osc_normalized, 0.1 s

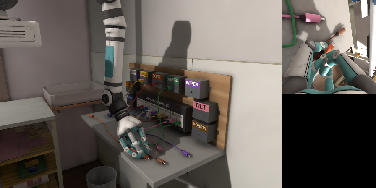R 444 -254 18, 16 -64 -75, -93 -35 10, 18, tips 0 -20 146, -20 6 98, 9 13 147, -8 12 146, 10 3 129. Base. Camera 85 -833 415, 51 83 -24, 85 -53 -2

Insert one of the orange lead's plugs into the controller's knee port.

[0.002, 0.000, -0.005, 0.000, 0.000, 0.000, 0.77, 0.000, 0.000, 0.000, 0.000, 0.000, 0.000, 0.000, 0.000, 0.000, 0.000, 0.000, 0.000, 0.000, 0.000, 0.000, 0.000, 0.000, 0.000]
